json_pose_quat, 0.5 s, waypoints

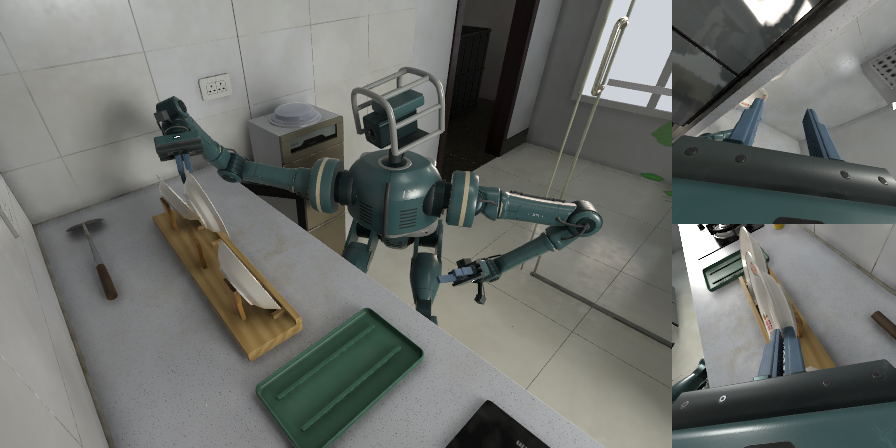R 380 -471 609, 66 50 -57, 60 -80 -1, 4. L 219 202 279, 68 -63 36, 19 63 75, 50. Base. Camera 1084 137 1057, -78 -24 -58, -28 96 -3
{"right": {"position": [0.380, -0.471, 0.609], "rotation": [0.152, -0.840, -0.279, -0.441], "gripper": 0.004}, "left": {"position": [0.219, 0.202, 0.279], "rotation": [0.822, 0.422, 0.374, 0.079], "gripper": 0.050}, "base": [0.000, 0.000, 0.000]}

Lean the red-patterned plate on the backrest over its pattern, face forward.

{"right": {"position": [0.399, -0.454, 0.597], "rotation": [0.141, -0.837, -0.312, -0.426], "gripper": 0.000}, "left": {"rotation": [0.822, 0.421, 0.375, 0.080]}}
